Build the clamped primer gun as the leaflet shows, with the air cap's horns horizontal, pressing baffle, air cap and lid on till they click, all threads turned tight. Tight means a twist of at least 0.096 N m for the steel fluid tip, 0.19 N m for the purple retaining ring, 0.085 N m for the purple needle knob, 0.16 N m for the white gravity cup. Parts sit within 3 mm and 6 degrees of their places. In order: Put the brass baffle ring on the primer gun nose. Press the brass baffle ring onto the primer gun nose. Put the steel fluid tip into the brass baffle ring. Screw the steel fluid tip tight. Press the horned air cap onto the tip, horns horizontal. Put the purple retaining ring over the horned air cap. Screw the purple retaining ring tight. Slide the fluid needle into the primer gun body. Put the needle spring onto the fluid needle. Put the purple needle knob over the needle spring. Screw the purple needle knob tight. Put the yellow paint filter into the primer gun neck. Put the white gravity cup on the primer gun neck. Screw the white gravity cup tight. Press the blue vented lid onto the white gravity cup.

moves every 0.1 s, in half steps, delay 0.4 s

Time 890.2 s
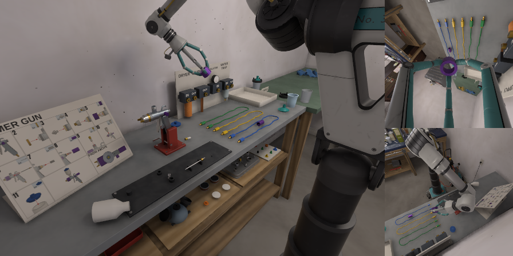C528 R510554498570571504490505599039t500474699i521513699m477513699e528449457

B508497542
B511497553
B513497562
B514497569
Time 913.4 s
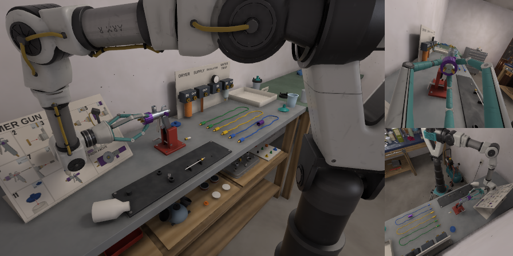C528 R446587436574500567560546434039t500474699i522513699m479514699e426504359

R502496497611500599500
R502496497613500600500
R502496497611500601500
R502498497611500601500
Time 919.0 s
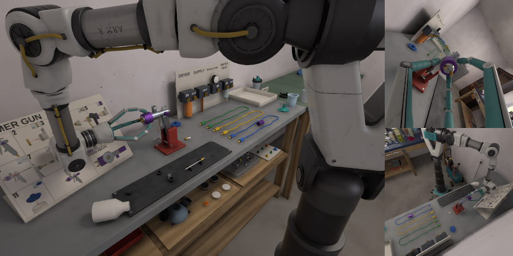C528 R447587436574500567557447437049t500469699i527516700m473515699e426505358

hold
R501498498505500506500t500504500i496497500m504498500
R501498498515500514500
R501498498531500528500t500504500i496497500m504498500
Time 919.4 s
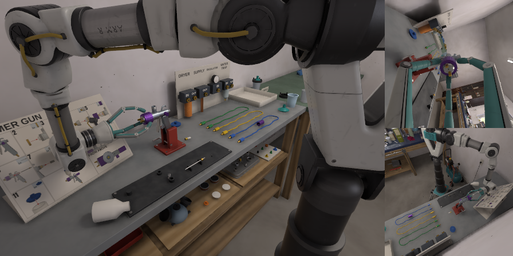C528 R447587436574500567550434444049t500469699i527516700m473515699e426504358

R503498500549500545500t500499500i496498500m504498500
R503498500572500564500t500503500i495498499m504497499
R504498498591500581500t500511497i486493496m512492496
R503498500603500593500t500517495i478489492m520487492
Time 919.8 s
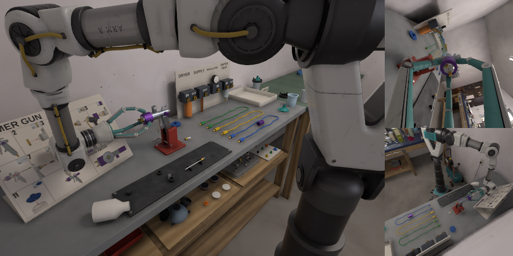C528 R446587436574500567554441440043t500472699i524513700m476514700e426504358

R503498500609500597500t500518495i477488492m522486492
R503498500611500599500i477488492
R503498500611500599500m521485492
R503498500611500599500i477489492
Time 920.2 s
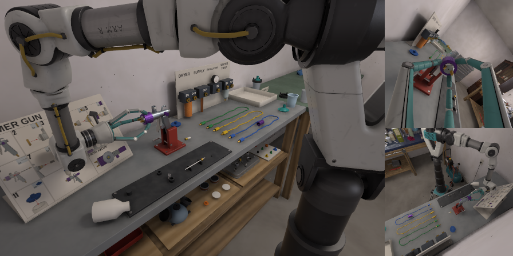C528 R446587436574500567567497426039t500474699i523512699m478514699e426504358

R503496500613500600500
R503496500611500601500
R501496498611500601500
R501496498610500600500
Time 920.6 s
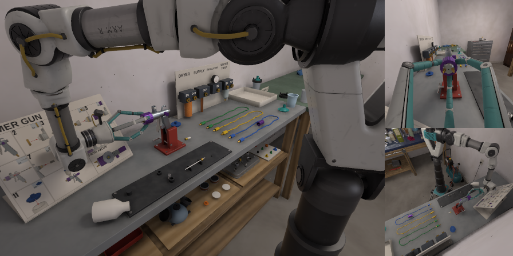C528 R447587436574500567548571448038t500474699i522512699m479515699e426505358

R503496500611500599500
R503496500611500599500
R503496500609500597500
R501496498595500584500
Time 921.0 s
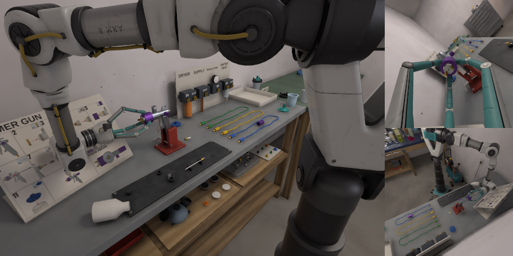C528 R447587436574500567497600503038t500474699i522512699m479515699e426504358

R501496498575500569500
R504496498561500556500i476489492m520484493
R504496498555500549500
R504496498552500547500
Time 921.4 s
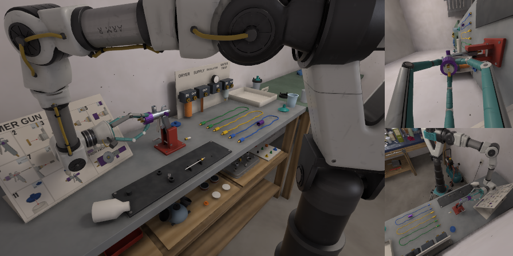C528 R447588436574500567450568554038t500474699i522512699m479515699e426504358

R501496498552500547500
R502496497552500547500
R504496498552500547500
R504496498552500547500
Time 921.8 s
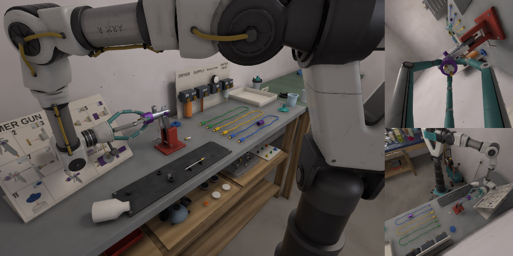C528 R447588436574500568435529570038t500474699i522512699m479515699e426504358

R504496498551500546500
R502496497551500546500
R504496498551500546500
R504496498552500547500
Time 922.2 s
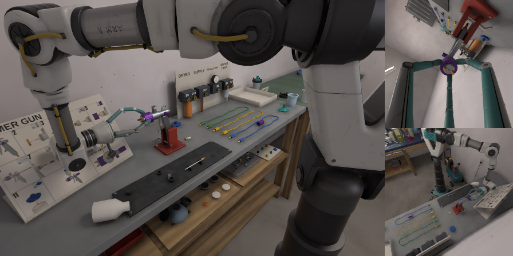C528 R447588436574500568433491573038t500474699i522512699m479515699e426504358

R504496498552500547500i476490491m520483492
R502496497552500547500i475492492
R502498497551500546500
R501498498541500539500i474493492m517481493
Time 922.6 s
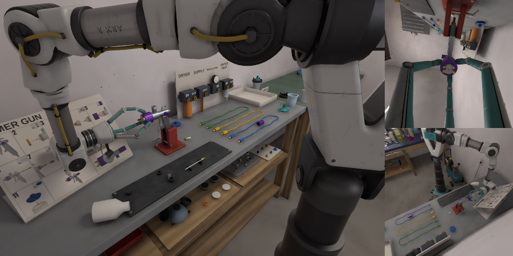C528 R447587436574500568440455566038t500474699i523511699m479515699e426504358

R503498500531500528500
R501498498523500522500i473495492m516479493
R504496498493500492500
Ri472496492m515478493
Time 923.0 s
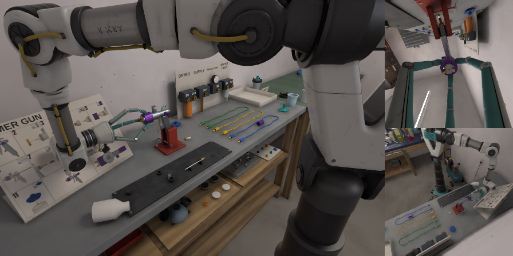C528 R447587436574500568454426550039t500474699i524510699m481517699e426504358

hold
R504496498495500496500
hold
Rt500508498i486497497m509490497
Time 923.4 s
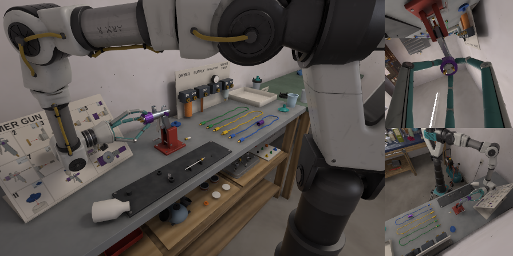C528 R447587436574500568456424548038t500474699i523511699m480516699e426504358

Rt500499500i500499500m501500500
Ri501500500m499501500
R504496498t500498500i501501500m498501500
Rt500498500i501502500m498500500
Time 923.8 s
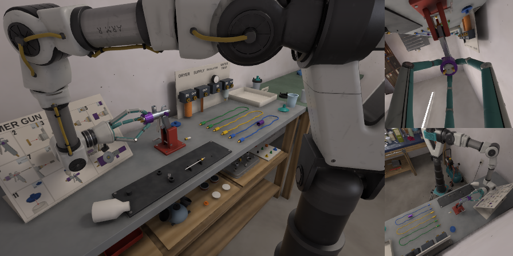C528 R447587436574500568454426550041t500473699i524512700m479516699e426504358

Rt500498500i501502500m497501500
Rt500495500i505504499m494502500
Rm494501500
Rt500496501i503503500
Rm498499500
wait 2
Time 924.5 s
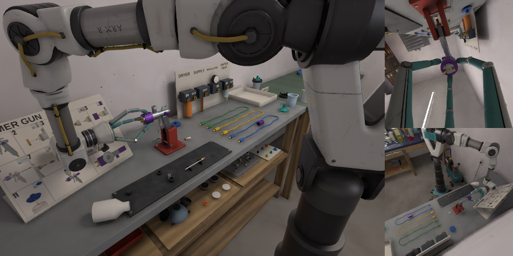C528 R447587436574500568455426549051t500468699i528515699m474518699e426504358

hold
hold
hold
R502498501
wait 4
R483496480
R466490462
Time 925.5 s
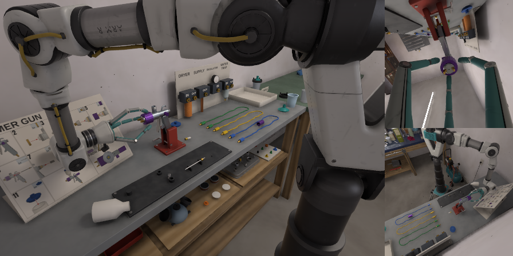C528 R447587436574500568455426549056t500466700i530517699m471517699e426504358

R462462444
R476426439
R501386443
R522360451
R532344464
